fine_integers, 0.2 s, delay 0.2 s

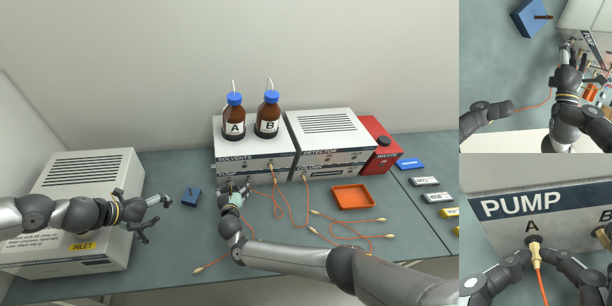R 614 -53 47, 91 -8 -42, -8 -100 0, 4, tips 0 -12 143, 23 78 145, 0 10 146, -23 86 142. L 456 165 181, 33 -59 -73, 37 -64 68, 40, tips 0 30 129, 23 -103 129, 0 -28 131, -23 -102 129. Base. Camera 131 -6 798, 66 -6 -75, -10 -100 0
61430,-5261,4730,26035,-1103,16723,385,0,-1165,14312,2303,7799,14507,0,990,14573,-2303,8606,14182,45562,16472,18060,23280,6179,2357,4031,0,3010,12866,2303,-10268,12893,0,-2791,13063,-2303,-10249,12893,0,0,0

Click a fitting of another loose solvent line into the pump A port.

61571,-5200,4813,26024,-1081,16767,607,0,-1258,14310,2303,7765,14522,0,1112,14592,-2303,8673,14144,45609,16480,18043,23278,6182,2352,4031,0,2998,12873,2303,-10308,12852,0,-2800,13053,-2303,-10228,12878,2,0,0
